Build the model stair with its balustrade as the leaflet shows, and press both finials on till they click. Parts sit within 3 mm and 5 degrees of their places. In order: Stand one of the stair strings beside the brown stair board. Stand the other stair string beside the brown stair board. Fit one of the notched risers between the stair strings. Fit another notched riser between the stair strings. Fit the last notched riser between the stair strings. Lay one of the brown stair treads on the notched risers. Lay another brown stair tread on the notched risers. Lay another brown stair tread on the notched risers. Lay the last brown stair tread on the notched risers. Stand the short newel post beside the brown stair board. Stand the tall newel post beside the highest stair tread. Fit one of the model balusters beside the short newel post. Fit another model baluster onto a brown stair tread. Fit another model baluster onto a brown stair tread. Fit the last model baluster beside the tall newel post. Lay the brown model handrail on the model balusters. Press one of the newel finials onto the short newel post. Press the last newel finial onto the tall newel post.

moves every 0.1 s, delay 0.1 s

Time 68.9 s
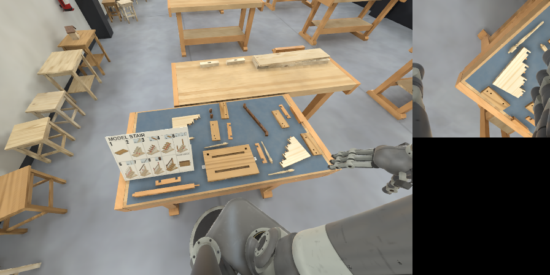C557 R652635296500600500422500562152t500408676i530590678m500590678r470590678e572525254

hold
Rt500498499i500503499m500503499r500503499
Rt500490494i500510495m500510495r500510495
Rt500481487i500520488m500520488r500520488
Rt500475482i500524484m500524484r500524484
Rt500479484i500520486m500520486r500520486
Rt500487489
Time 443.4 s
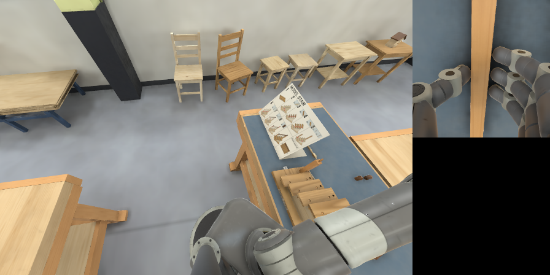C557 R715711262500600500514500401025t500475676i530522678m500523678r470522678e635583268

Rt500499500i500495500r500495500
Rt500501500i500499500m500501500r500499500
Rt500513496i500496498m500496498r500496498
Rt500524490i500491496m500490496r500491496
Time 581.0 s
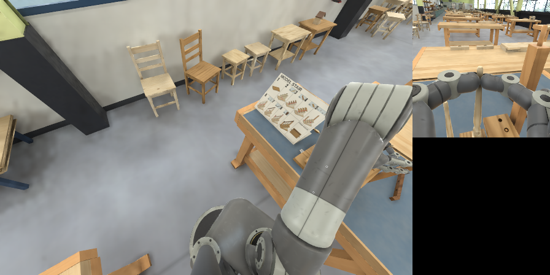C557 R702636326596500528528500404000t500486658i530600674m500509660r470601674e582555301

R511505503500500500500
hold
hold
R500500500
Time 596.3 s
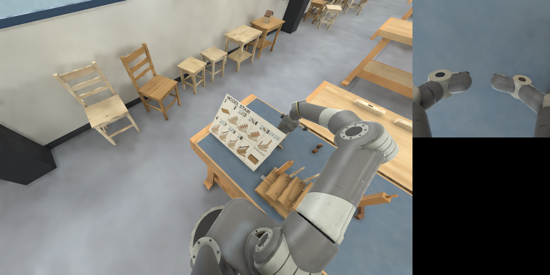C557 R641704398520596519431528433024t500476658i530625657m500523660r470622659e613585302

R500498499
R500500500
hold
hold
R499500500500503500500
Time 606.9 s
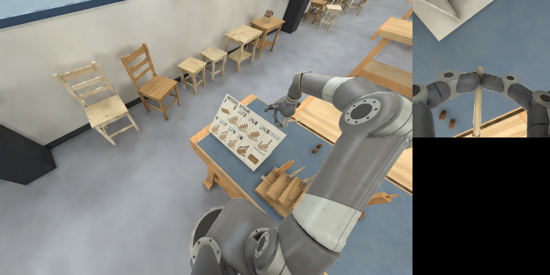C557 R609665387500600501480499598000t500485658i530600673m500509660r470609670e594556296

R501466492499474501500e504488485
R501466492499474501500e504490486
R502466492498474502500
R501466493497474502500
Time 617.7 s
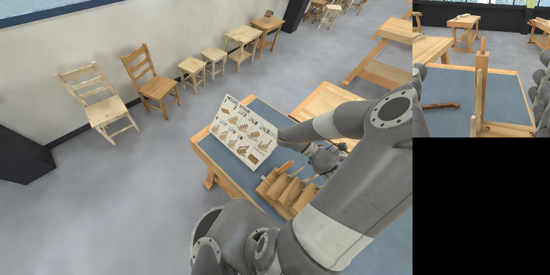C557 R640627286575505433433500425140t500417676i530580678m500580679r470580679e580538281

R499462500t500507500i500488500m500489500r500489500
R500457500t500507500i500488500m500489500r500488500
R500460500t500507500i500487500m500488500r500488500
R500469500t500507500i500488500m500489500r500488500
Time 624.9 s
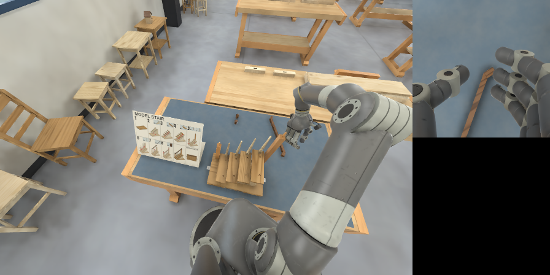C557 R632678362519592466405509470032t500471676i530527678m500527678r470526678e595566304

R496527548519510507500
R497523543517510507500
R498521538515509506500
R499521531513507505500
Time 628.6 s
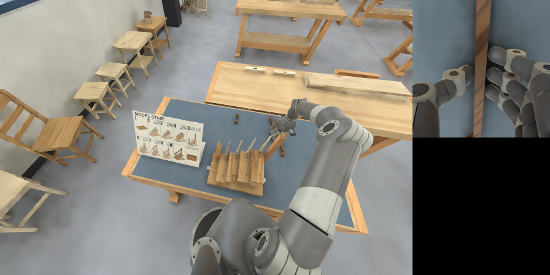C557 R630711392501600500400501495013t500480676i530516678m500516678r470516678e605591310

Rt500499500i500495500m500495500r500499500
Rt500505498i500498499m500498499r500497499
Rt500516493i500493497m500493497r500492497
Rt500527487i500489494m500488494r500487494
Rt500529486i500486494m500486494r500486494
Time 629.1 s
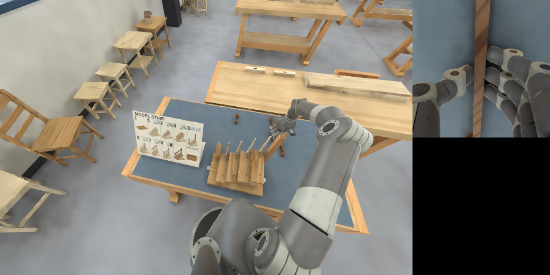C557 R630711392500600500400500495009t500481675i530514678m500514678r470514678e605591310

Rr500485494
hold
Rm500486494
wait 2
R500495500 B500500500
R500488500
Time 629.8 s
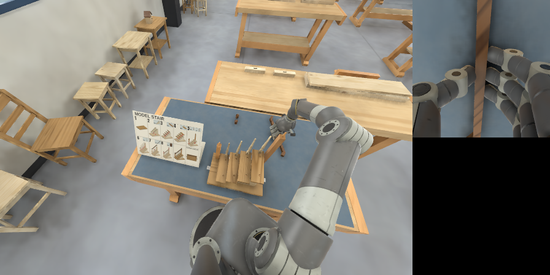C557 R630711392500600500400500495008t500482675i530514677m500514678r470514678e605591310

R501478500
R501470500
R500460500
R500453500
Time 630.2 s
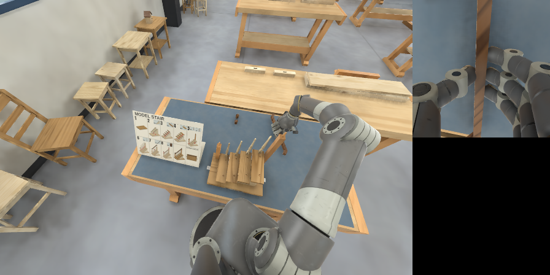C557 R630700392500600500400500495008t500482675i530514677m500514678r470514678e604583307

R499451498
R498452496
R497449494
R496446492
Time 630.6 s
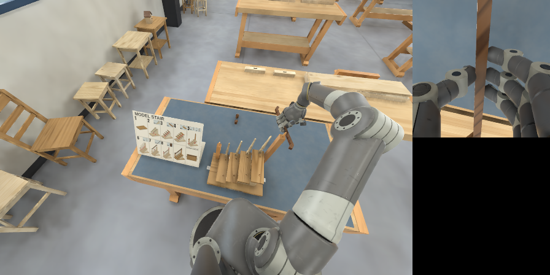C557 R629678391500600501400500495008t500482675i530514677m500514678r470514678e602570302

R495445491
R495445490
R495448490
R495450491
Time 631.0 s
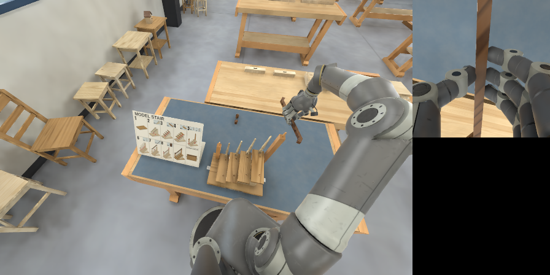C557 R627654387501600501400501495008t500482675i530514677m500514678r470514678e597557294

R496449491
R496446491
R495445490
R495445490
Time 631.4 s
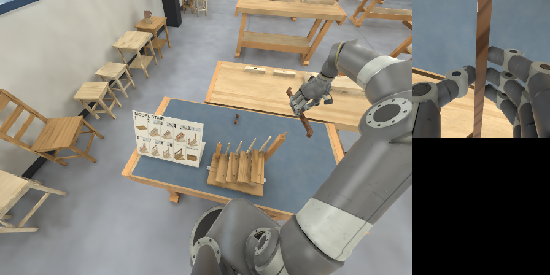C557 R625631382500600501400500495008t500482675i530514677m500514678r470514678e592548288

R495448491
R495451491
R495449491
R496447491
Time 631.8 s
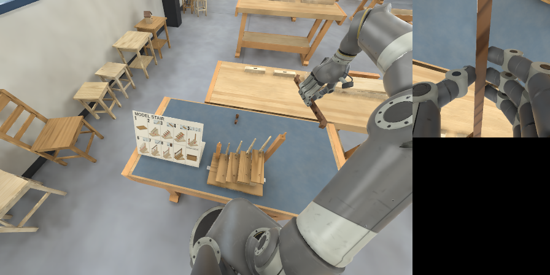C557 R623608378500600501400500495008t500482675i530514677m500514678r470514678e588543285

R496454492
R496462494
R498473495
R499483497
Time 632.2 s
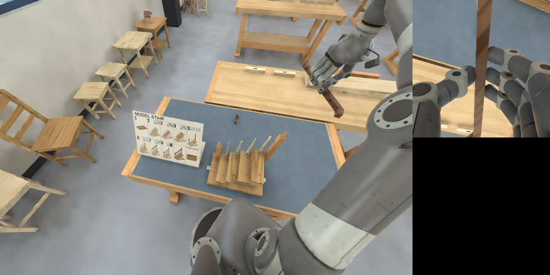C557 R621589375500600501400500495008t500482675i530514678m500514678r470514678e585542285

R499492499
R500498500
hold
hold
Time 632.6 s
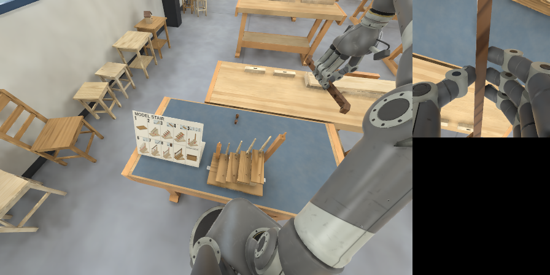C557 R621586374500600500400500495008t500482675i530514678m500514678r470514678e585543286

hold
B495500500
B485500500
B474500498
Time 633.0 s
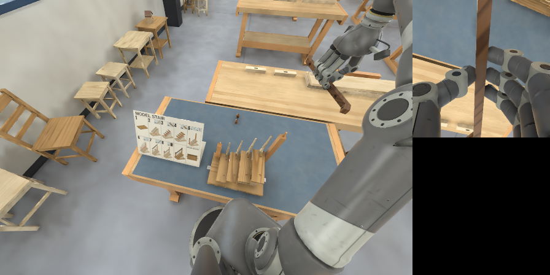C558 R621587374500600500400500495008t500482675i530514678m500514678r470514678e584543285

B465500495
B457501494
B449501495
B442501497
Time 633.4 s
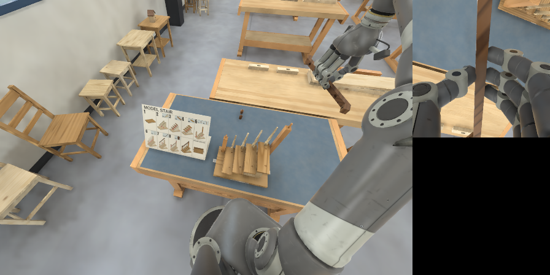C557 R621586374500600500400500495008t500482675i530514678m500514678r470514678e584543285

B438501498
B435501499
B434501500
Rt500526488m500485494r500484493 B435501500
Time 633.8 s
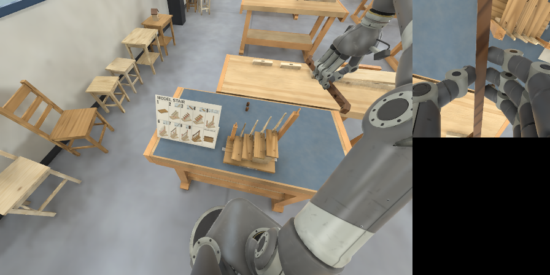C557 R621586374500600500400500495008t500482675i530514678m500514678r470514678e585543286

B437501501
B441501501
B446500502
B453500502
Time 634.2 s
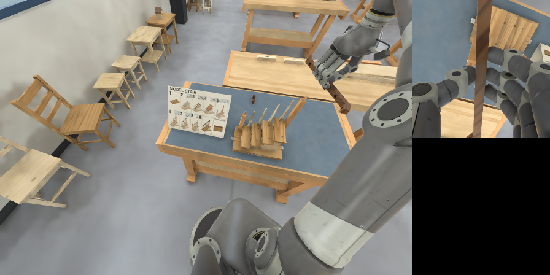C557 R621586374500600500400500495008t500482675i530514678m500514678r470514678e585543286

B462500500
B471500500
B481500501
B491500500
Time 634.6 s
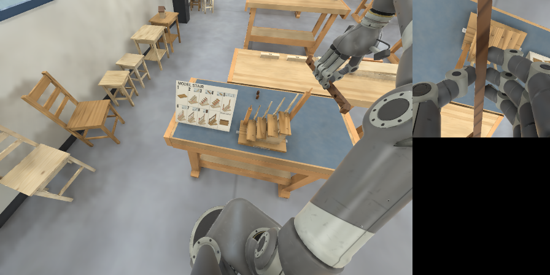C557 R621586374500600500400500495008t500482675i530514678m500514678r470514678e585543286

hold
hold
hold
hold
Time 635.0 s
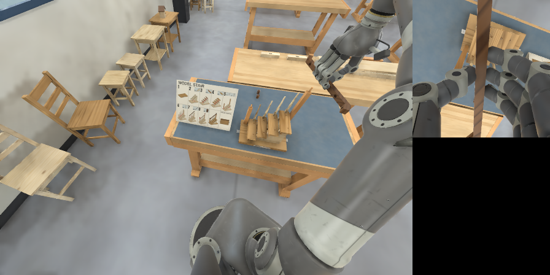C557 R621586374500600500400500495008t500482675i530514678m500514678r470514678e585543286

R499499499
hold
hold
R502499503501500499500
R504499507502501497500
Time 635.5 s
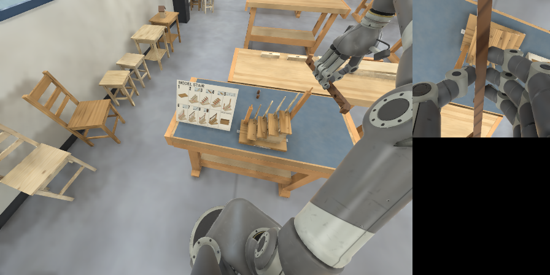C557 R621586374500600500400500495008t500482675i530514678m500514678r470514678e585543286

R507499512503502496500
R509497517504502495500
R511496524507503493500
R511495531510505492500
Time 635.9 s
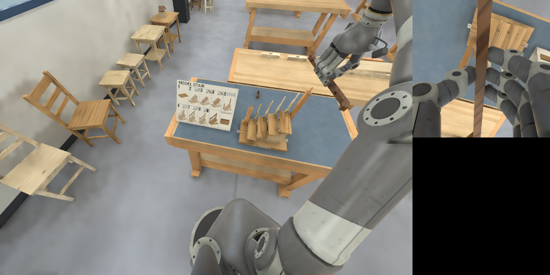C557 R624585381507600505400507498008t500482675i530514678m500514678r470514678e585545290

R509495535513506492500
R506497537515506493500
R503501535516506496500
R500506533517506498500
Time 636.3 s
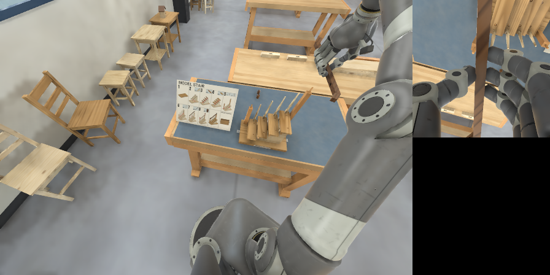C557 R628584397519596523402517509008t500482675i530514678m500514678r470514678e584547291

R496513533519507500500
R492518533521508501500
R490521531522508503500
R488521528522508506500
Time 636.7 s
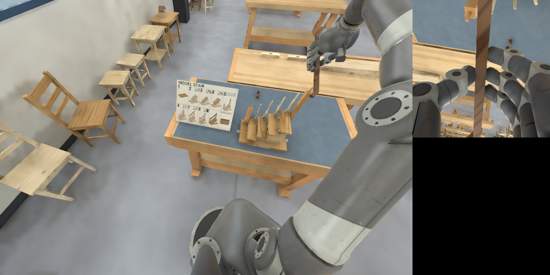C557 R626590412522586545404512525008t500482675i530514678m500514678r470514678e584542285

R487518523522508507500
R486516519521508508500
R486512515522508509500
R485511512522508511500
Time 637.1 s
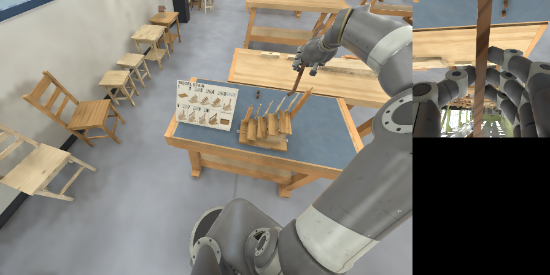C557 R621598423521571567408492538008t500482675i530514678m500514678r470514678e583538280

R486508508522508512500
R487507504521508512500
R487508499521507512500
R487512495521506513500
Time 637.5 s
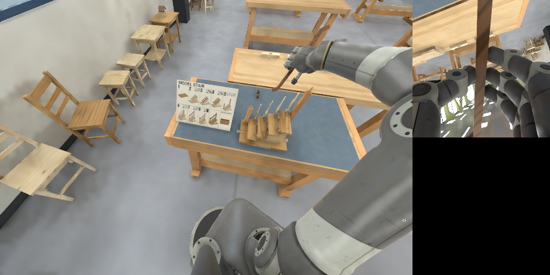C557 R615601427520550584417463541008t500482675i530514678m500514678r470514678e578535277

R488518491521505513500
R490523487520505512500
R491528483519505512500
R490531481519503511500
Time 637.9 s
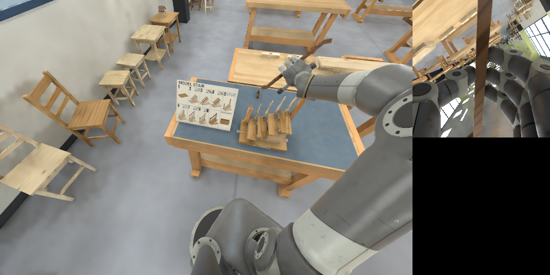C557 R610608422520526595430436532008t500482675i530514678m500514678r470514678e578535278

R490534478518502510500
R490536477517501510500
R491535480514501508500
R492534484510500506500
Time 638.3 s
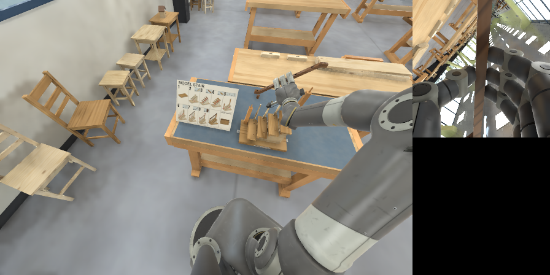C557 R605623413521504598442420516008t500482675i530514678m500514678r470514678e588544285

R495528490506500503500
R498522495504500501500
R499515499
R500510500
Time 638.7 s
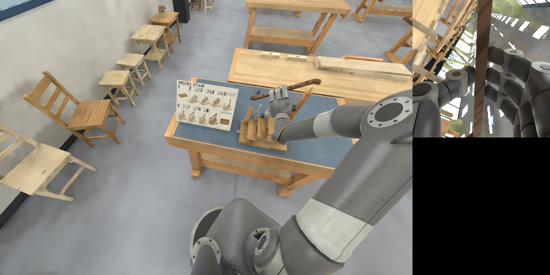C557 R603634409521497598446417509008t500482675i530514678m500514678r470514678e594552291

R500504500
hold
R500500500
hold
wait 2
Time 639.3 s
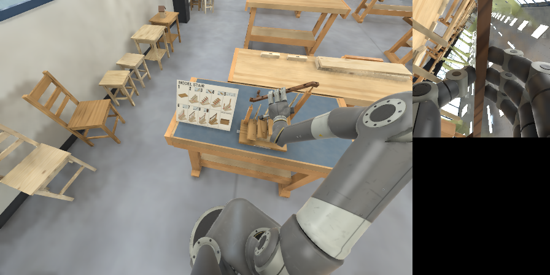C557 R603636409521497598445417509008t500482675i530514678m500514678r470514678e595553292

R500500499
R500501500499500500500
R500501500
Rt500525488i500485493m500484493
R500501500
R500502500
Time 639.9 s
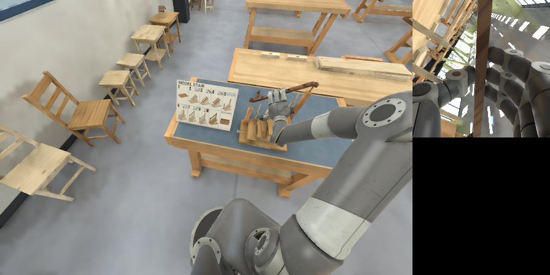C557 R603636409521497598445417509008t500482675i530514677m500514678r470514678e595553292

R500503500
R500504499
R500504499
R500503500
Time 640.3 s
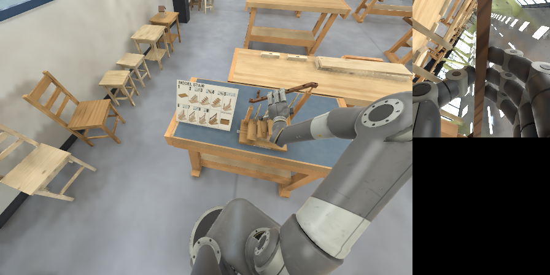C557 R603638409521497598445417509008t500482675i530514677m500514678r470514678e595554293

R500503500
R500504500
hold
hold
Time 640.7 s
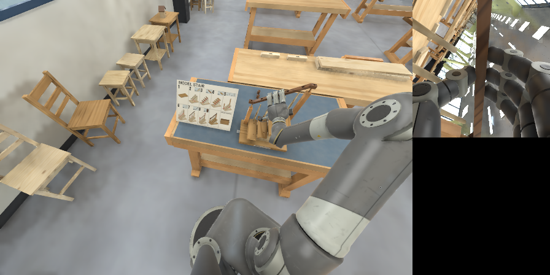C557 R603639409521498598446417509008t500482675i530514677m500514678r470514678e596555293

hold
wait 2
R503501499
R505502499500500499500
R506502499500501498500
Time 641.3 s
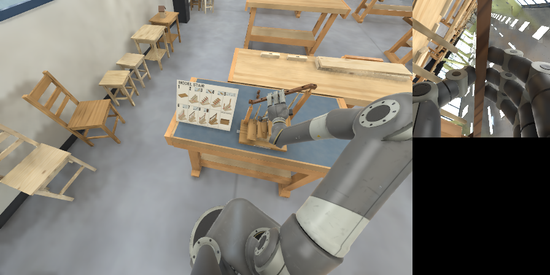C557 R604640409521497598445417509008t500482675i530514677m500514678r470514678e596555293

R505502499
R503502499500500499500
hold
R499501500499500499500
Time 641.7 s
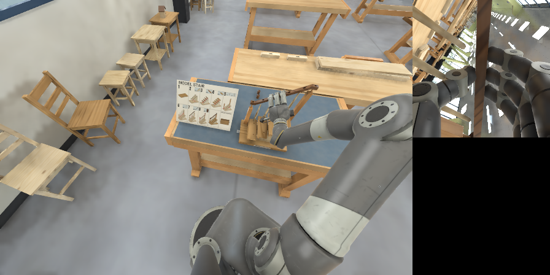C557 R606641409521497598444418510008t500482675i530514677m500514678r470514678e597556294

R498501500499500498500
R498501500500500498500
R499502500500500498500
R499502501
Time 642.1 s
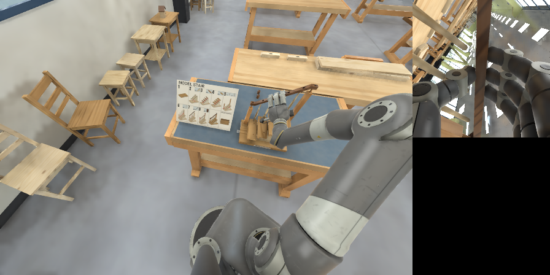C557 R605641409521497598442420510008t500482675i530514677m500514678r470514678e596556294

R499502501500500499500
R499501500
hold
hold
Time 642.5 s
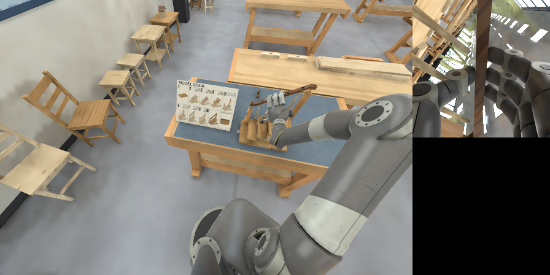C557 R605642409521497598441420511008t500482675i530514677m500514678r470514678e596557295

hold
R500502500
R500504500499500499500
R499505500
R499504500
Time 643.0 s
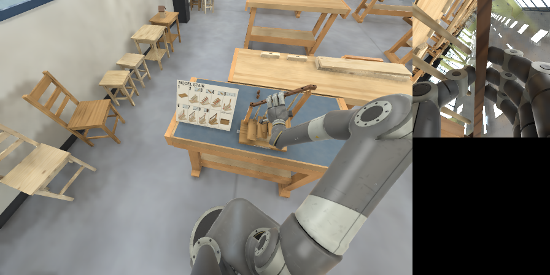C557 R605643409521498598440421511008t500482675i530514677m500514678r470514678e596558296

R500504500
R500503500
R500503499
R500504499
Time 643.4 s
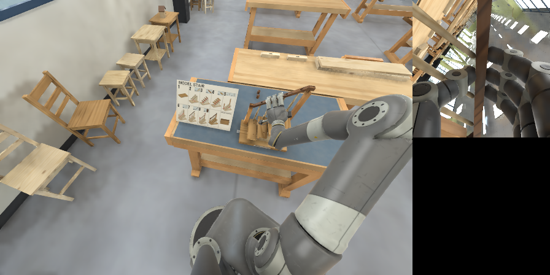C557 R605645409521498598440421511008t500482675i530514677m500514678r470514678e597559296

R500504500
R500504500
R500504500
R500503500
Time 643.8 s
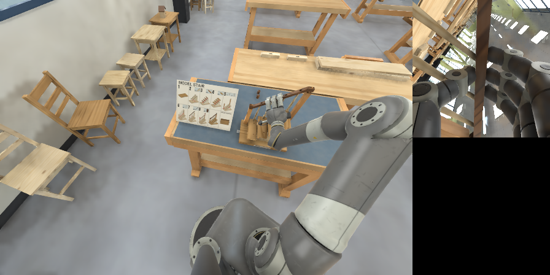C557 R605647409521498598440421511008t500482675i530514677m500514678r470514678e598560297

hold
hold
hold
R500501499
R500502499
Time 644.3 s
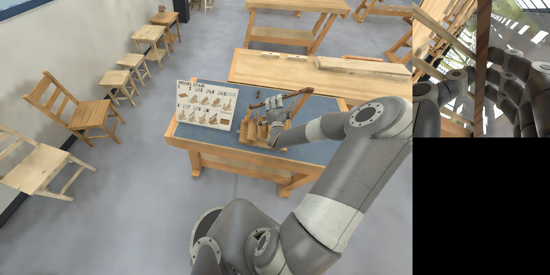C557 R605647409521498598440421511008t500482675i530514677m500514678r470514678e598561297

R500503500
hold
R500502500
hold
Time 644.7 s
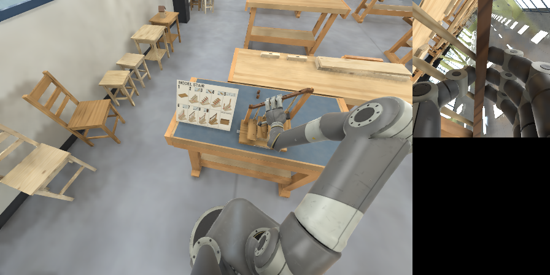C557 R605648409521497598440421511008t500482675i530514677m500514678r470514678e598562298

R500501500500500500500
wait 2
Rt500513495i500492497m500492496r500491496
Rt500499500i500499500m500499500r500499500
Rt500498500i500501500m500501500r500501500
Rt500497500i500503500m500503500r500503500
